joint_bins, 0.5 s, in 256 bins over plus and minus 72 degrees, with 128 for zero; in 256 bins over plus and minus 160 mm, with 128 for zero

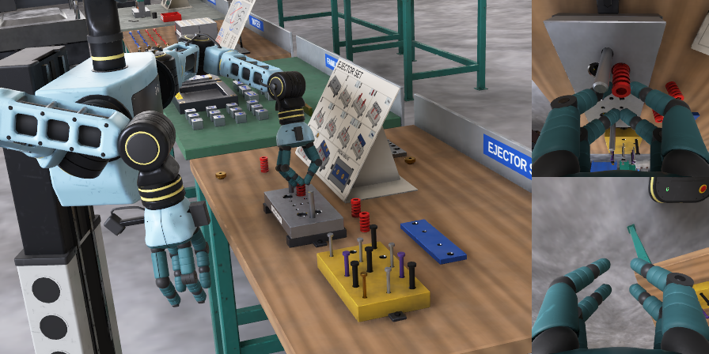R joints 50 136 -54 134 -66 67 93, 270 -451 1020, 14 0 -99, 0 100 0, 22, tips 19 -19 131, 19 19 131, -19 19 131, -19 -20 131. L joints 91 88 -103 130 -88 64 59, 374 266 909, 12 -30 -95, 94 35 1, 15, tips 19 17 130, 19 -15 130, -19 -6 128, -19 6 128. Torso joints 688. Base. Camera 521 -1387 1521, -13 93 -34, 99 11 -8

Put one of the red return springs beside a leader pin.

128 128 128 128 128 128 128 51 128 128 128 128 128 128 128 128 128 128 128 128 128 129 128 128 129 127 127 35 128 135 130 128 116 132 128 125 129 128 132 129 128 128 128 128
